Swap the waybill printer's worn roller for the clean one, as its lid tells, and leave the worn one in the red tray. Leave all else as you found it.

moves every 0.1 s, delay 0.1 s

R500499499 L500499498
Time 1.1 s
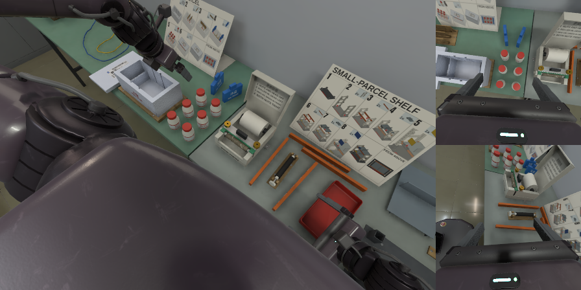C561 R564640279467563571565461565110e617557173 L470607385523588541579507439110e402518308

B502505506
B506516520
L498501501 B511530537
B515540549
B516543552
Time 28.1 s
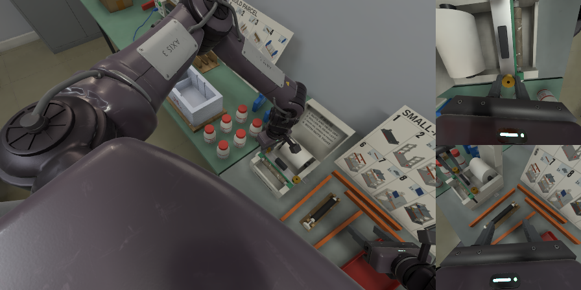C561 R604647269502576565600501497062e610551161 L551668342500600501414500449027e493550346

L498499500500442500500
L498499499500442500500
L498499499500442500500
L498499499500442500500
L498499499500442500500
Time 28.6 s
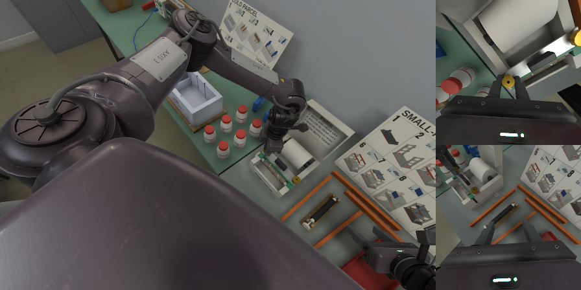C561 R604648269502576565600501497062e611552161 L551668342500600500507500400027e487560347

L498499499500442500500
L498499499500442500500
L498499499500442500500e498508498
L498499499500442500500
L498499499500442500500
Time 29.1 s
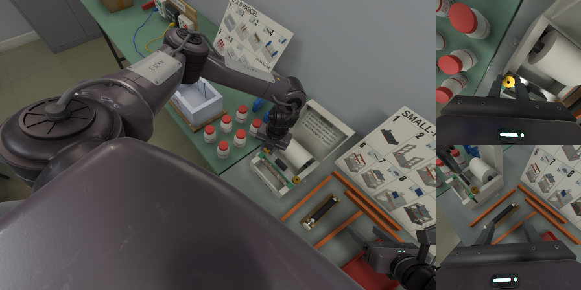C561 R604648269502576565600501497062e611552161 L551668342500600500593500463027e484567346

L498499499500442500500
L498499499500443500500e498511496
L498499499500443499500
L498499499500442500500
L498499499500442500500
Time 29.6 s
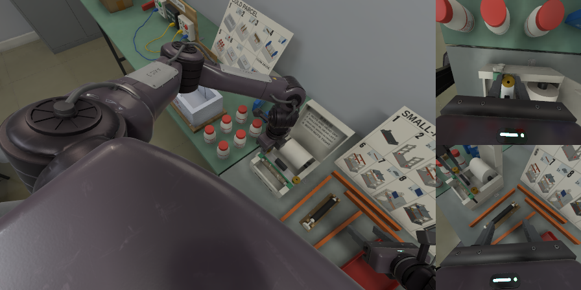C561 R604648269502576565600501497062e611552161 L551668342500600500574500567027e481574344

L498499499500442499500e500507497
L499499499500442499500e502502499
L499499499500442500500e503499500
L499499499500442500500e503498500
L498499499500442500500e502500499
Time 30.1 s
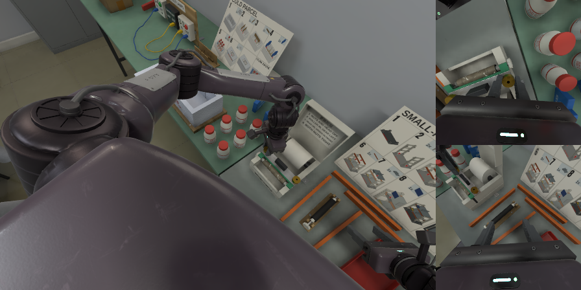C561 R604648269502576565600501497062e611552162 L551668342500600500472500596026e480577343

L498499499500447500512
L498499500500467500500
hold
hold
hold
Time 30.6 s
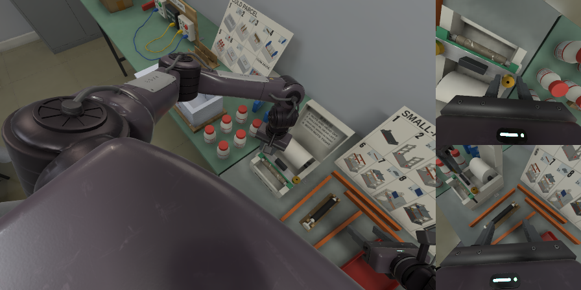C561 R604648269502576565600501497062e611552162 L551668342500600500415500552039e480578343

hold
hold
hold
L499499499
L500499499
hold
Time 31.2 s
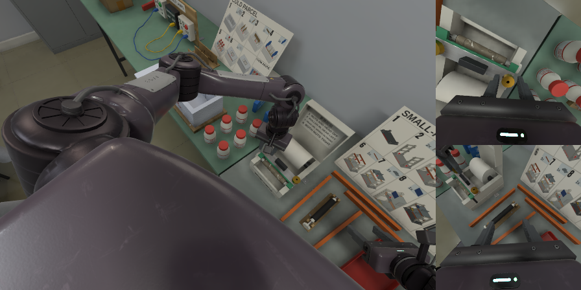C561 R605648269502576565600501497062e611552162 L551668342500600500415500552038e480578343

hold
hold
L498499500500524499500
L498499500500549499500
L498500500500557500500e507487504
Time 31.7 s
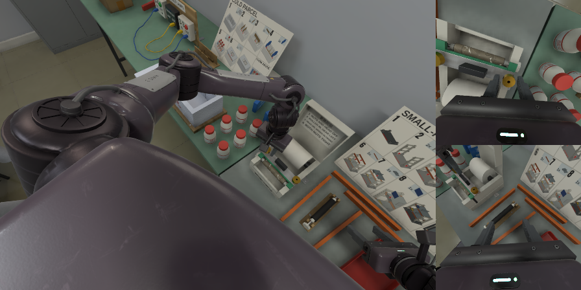C561 R605648269502576565600501497062e611552162 L551668342500600500431500573038e480578343

L499500499500558500500
L499499499500558500500
L499499499500558500500
L499499500500558500500
L498499500500558500500e508486503
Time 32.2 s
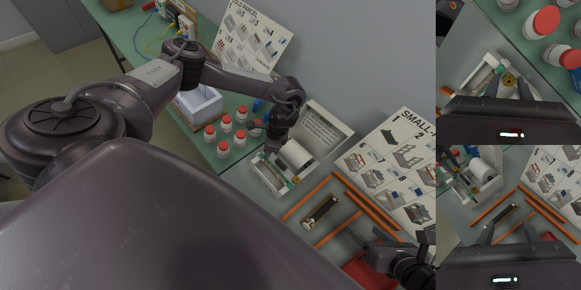C561 R605648269502576565600501497062e611552162 L551668342500600500535500594038e482571345

L499500500500557500500
L499499500500557500500
L498499500500558500500
L498499500500558499500e510486501
L499500499500557499500
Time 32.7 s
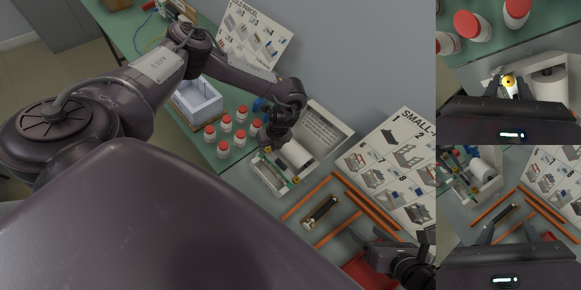C561 R605648269502576565600501497062e611552162 L551668342500600500600500510038e486564346

L499499500500557500500
L498499500500558500500
L499499500500558500500e512484498
L499500499500558500500
L499499500500557499500
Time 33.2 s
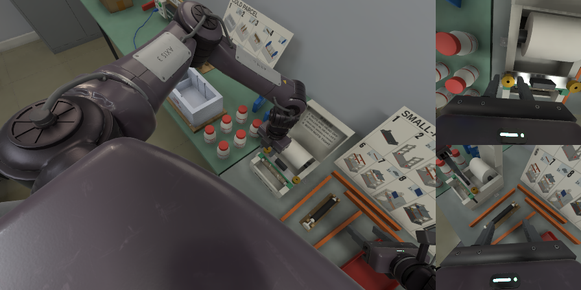C561 R605648269502576565600501497062e611552162 L551668342500600500552500415038e491556346

L498500500500557499500
L498499500500558500500e509491497
L499499499500558500500e505498498
L499500500500553500462e499505500
L498500501500533500500
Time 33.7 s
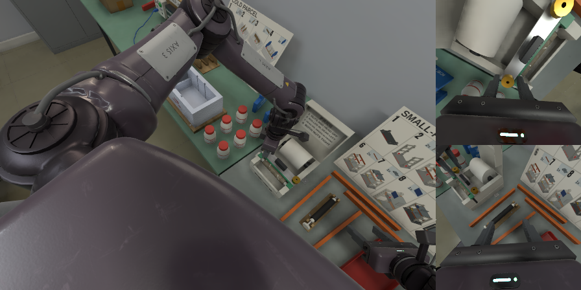C561 R604648269502576565600501497062e611552162 L551669342500600500448500415038e494550346

hold
hold
hold
hold
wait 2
L499499499500496500500
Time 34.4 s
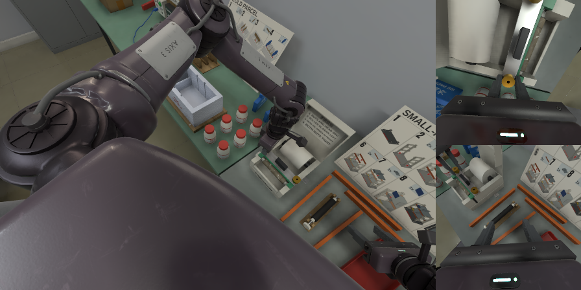C561 R605647269502576565600501497062e611551161 L551668342500600500433500426027e494549346

L499499499500476500500
L499499499500453500500
L499499499500444500500
L499499499500443499500
L499499499500442499500
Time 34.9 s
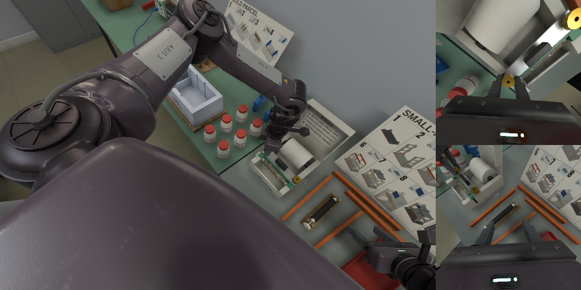C561 R604647269502576565600501497062e611551161 L551668342500600500485500401027e491554346

L499499499500442500500
L499500499500442500500
L499500499500442500500
L499500499500442500500
L499500499500442500500
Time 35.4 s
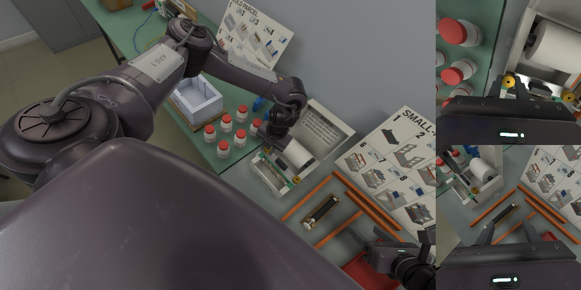C561 R605647269502576565600501497062e611551161 L551668342500600500583500444027e486563346

L499500499500443500500e498511496
L499500499500443500500
L499500499500442500500
L499500499500442500500
L499499499500442500500
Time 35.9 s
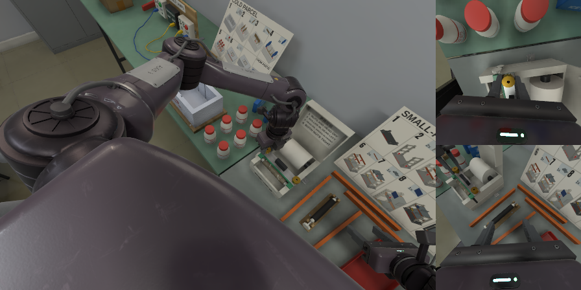C561 R605648269502576565600501497062e611552162 L551668342500600500587500549027e483571345

L499499499500443500500
L499498499500443500500e499508497
L499497499500442500500e501502499
L499497499500442500500e502497501
L499497500500442500500e502496501
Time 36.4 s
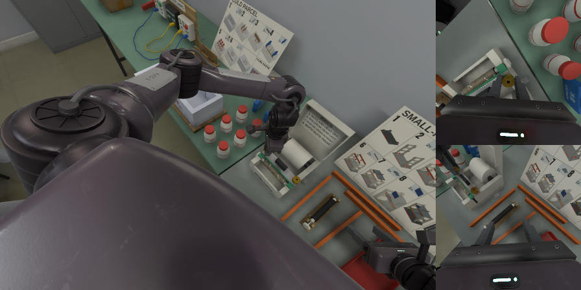C561 R604648269502576565600501497062e611552161 L551668342500600500494500600027e481576343

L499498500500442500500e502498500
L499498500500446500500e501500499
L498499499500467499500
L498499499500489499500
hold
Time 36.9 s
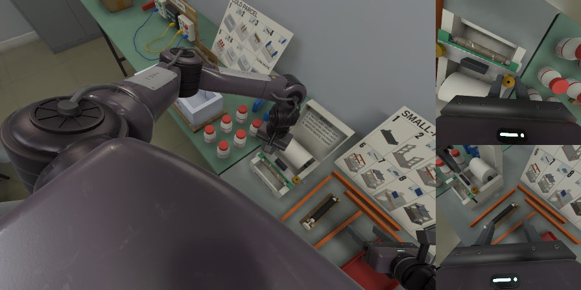C561 R605648269502576565600501497062e611552162 L551667342500600500415500553027e480576344

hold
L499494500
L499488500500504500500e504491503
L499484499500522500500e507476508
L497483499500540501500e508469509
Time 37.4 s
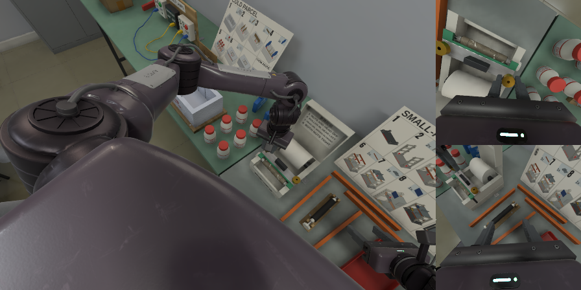C561 R605648269502576565600501497062e611552162 L551664342500600500419500558028e480574344

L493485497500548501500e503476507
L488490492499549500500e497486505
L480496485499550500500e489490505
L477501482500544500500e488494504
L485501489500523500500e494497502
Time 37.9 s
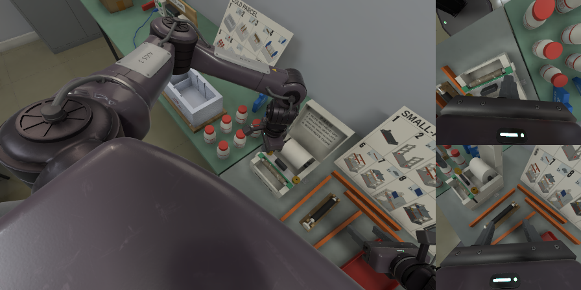C561 R604648269502576565600501497062e611552162 L545659337499600500497500600000e478563349

L495500497500506500500
hold
hold
L504499501501508502510
L511498503503518504529
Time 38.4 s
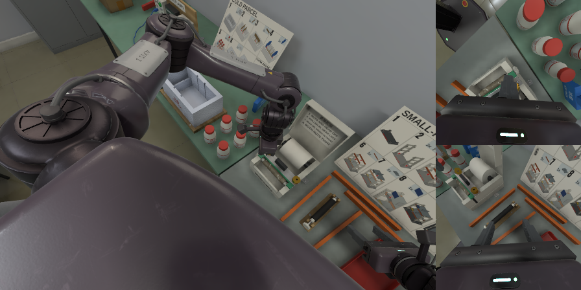C561 R605648269502576565600501497062e611552162 L543659335499600500511500599000e476562349

L519497505504528506500
L523497506504535509538e550484486
L521497506503530509500e547482484
L515497505503521506500e533490486
L506499502501511503500
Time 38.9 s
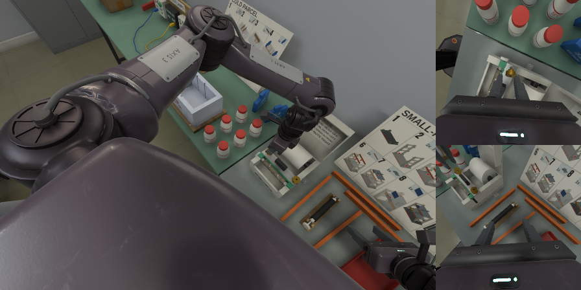C561 R604648269502576565600501497062e611552162 L554658339488599510560500580032e496556344

L499499501
hold
hold
hold
hold
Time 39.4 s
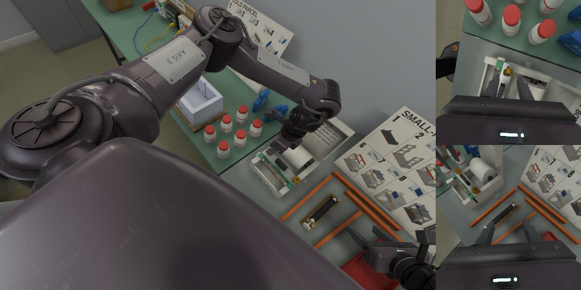C561 R604648269502576565600500497062e611552162 L555658339487599511565500576038e500555342

L500500499
L499500499
hold
hold
hold
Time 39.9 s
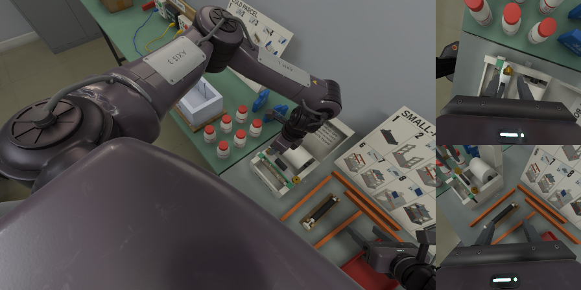C561 R604648269502576565600501497062e611552162 L555658339487599511565500576038e500555342

hold
L497504501501501500500
L495509502
L495511502
L496511502
L497511501
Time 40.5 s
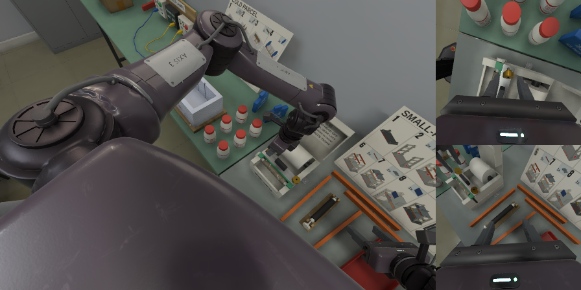C561 R604648269502576565600501497062e611552162 L554662340487598512565500576038e500557342

L497511501
L497510501
L497508501
L498504501
hold
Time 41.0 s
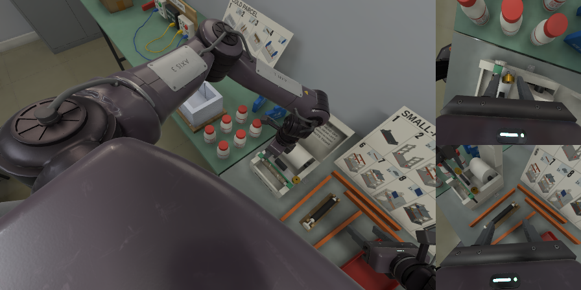C561 R604648269502576565600501497062e611552162 L553668340486598512565500576038e500560341

hold
L499500499500501499462
hold
L498499500500500500500
hold
hold
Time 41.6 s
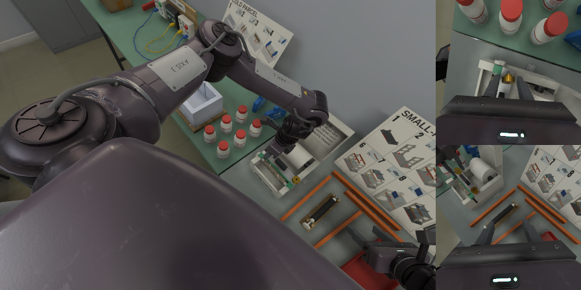C561 R604648269502576565600501497062e611552162 L553668340487598512566499575038e500560341

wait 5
L498499501
hold
hold
L498492500
L498484500
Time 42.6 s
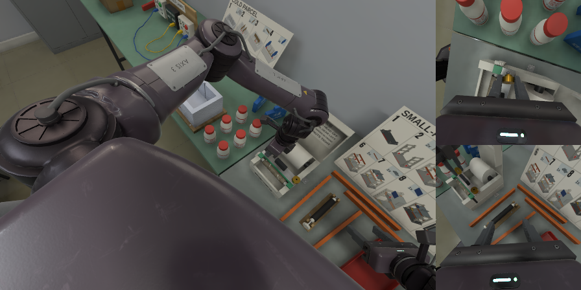C561 R604648269502576565600501497062e611552162 L553668341487598512566500575025e500560341

L498478500
L498476498
L498475496499499498500
L497478491498498495500
L496487482496496490500
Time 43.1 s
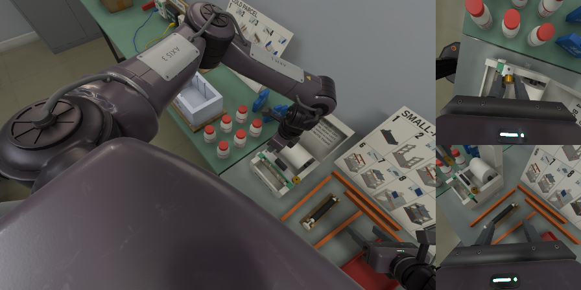C561 R604648269502576565600501497062e611552162 L553655339489599511565498576025e496555344

L495495472493494486500e468502512
L494498466491493483500e460504512
L494499462490492480500
L494499461489492480500
L494498461488492481500
